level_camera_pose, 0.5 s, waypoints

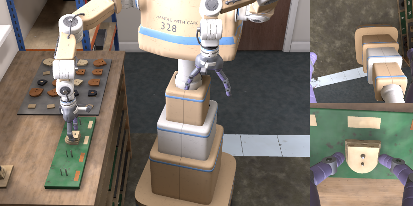R -365 1166 1323, -1 100 0, -5 0 -100, 49, tips 0 -33 146, 0 33 147. L 156 899 1231, 0 100 0, -96 0 29, 126, tips 0 75 146, 0 -74 147. Base. Camera 2022, -2 61 79, 100 3 0
R409791581499600500495500400049t500500500i500500500 L539725558500600500404500529126t500500500i500500500 B500500500

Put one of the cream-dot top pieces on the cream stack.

R407787584499600499494499400047t500501500i500499500
